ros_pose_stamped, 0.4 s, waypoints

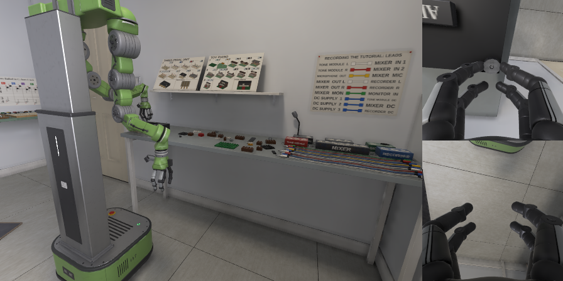R 36 -435 660, 0 0 -100, 98 22 0, 60, tips 18 -38 147, 18 38 147, -18 38 147, -18 -38 147. L 614 204 866, 7 0 -100, -6 100 0, 21, tips 18 17 148, 18 -20 148, -18 -14 146, -18 14 146. Base. Camera -655 -1023 1107, 88 42 -24, 44 -90 2
right_pose: {position: {x: 0.0358, y: -0.4349, z: 0.6598}, orientation: {x: 0.626, y: 0.780, z: 0.001, w: 0.001}}
right_gripper: {position: 0.0600}
right_thumb: {thumb_x: 0.0184, thumb_y: -0.0381, thumb_z: 0.1466}
right_index: {index_x: 0.0184, index_y: 0.0379, index_z: 0.1468}
right_middle: {middle_x: -0.0184, middle_y: 0.0379, middle_z: 0.1468}
right_ring: {ring_x: -0.0184, ring_y: -0.0379, ring_z: 0.1468}
left_pose: {position: {x: 0.6139, y: 0.2044, z: 0.8657}, orientation: {x: -0.029, y: 0.999, z: 0.000, w: 0.033}}
left_gripper: {position: 0.0215}
left_thumb: {thumb_x: 0.0181, thumb_y: 0.0173, thumb_z: 0.1476}
left_index: {index_x: 0.0184, index_y: -0.0202, index_z: 0.1479}
left_middle: {middle_x: -0.0184, middle_y: -0.0144, middle_z: 0.1462}
left_ring: {ring_x: -0.0184, ring_y: 0.0135, ring_z: 0.1464}
base: {forward: 0.0000, left: 0.0000, turn_left: 0.000}

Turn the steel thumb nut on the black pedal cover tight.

right_pose: {position: {x: 0.0359, y: -0.4348, z: 0.6599}, orientation: {x: 0.626, y: 0.780, z: -0.004, w: 0.001}}
right_gripper: {position: 0.0609}
right_thumb: {thumb_x: 0.0184, thumb_y: -0.0386, thumb_z: 0.1466}
right_index: {index_x: 0.0184, index_y: 0.0382, index_z: 0.1468}
right_middle: {middle_x: -0.0184, middle_y: 0.0382, middle_z: 0.1468}
right_ring: {ring_x: -0.0184, ring_y: -0.0382, ring_z: 0.1468}
left_pose: {position: {x: 0.6136, y: 0.2048, z: 0.8654}, orientation: {x: -0.011, y: 0.999, z: -0.001, w: 0.033}}
left_gripper: {position: 0.0034}
left_thumb: {thumb_x: 0.0182, thumb_y: -0.0116, thumb_z: 0.1305}
left_index: {index_x: 0.0184, index_y: 0.0223, index_z: 0.1220}
left_middle: {middle_x: -0.0184, middle_y: 0.0200, middle_z: 0.1250}
left_ring: {ring_x: -0.0184, ring_y: -0.0211, ring_z: 0.1246}
base: {forward: 0.0003, left: -0.0004, turn_left: 0.000}
